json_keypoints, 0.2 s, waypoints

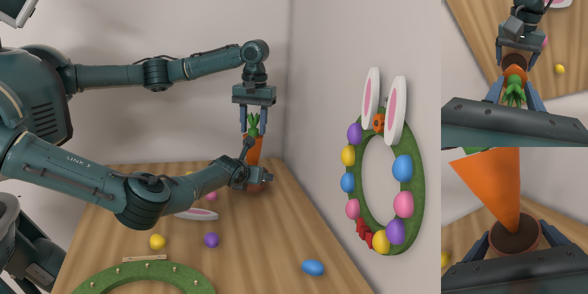R 607 165 842, 45 79 -41, 87 -49 0, 98. L 608 169 977, 0 0 -100, -85 52 0, 43. Base. Camera 384 -919 1317, 11 94 -33, 99 -12 0
{"right": {"points": [553.0, 70.3, 891.4, 555.6, 194.6, 842.1, 658.6, 136.3, 842.6]}, "left": {"points": [608.0, 169.4, 1096.9, 581.1, 185.7, 976.8, 635.0, 152.6, 976.9]}, "base": [0.0, 0.0, 0.000]}

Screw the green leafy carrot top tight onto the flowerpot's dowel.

{"right": {"points": [552.9, 70.5, 891.6, 557.8, 193.6, 842.1, 656.6, 137.7, 843.1]}, "left": {"points": [607.9, 169.4, 1096.9, 576.5, 171.2, 976.8, 639.6, 167.2, 976.9]}, "base": [0.0, -0.1, 0.000]}
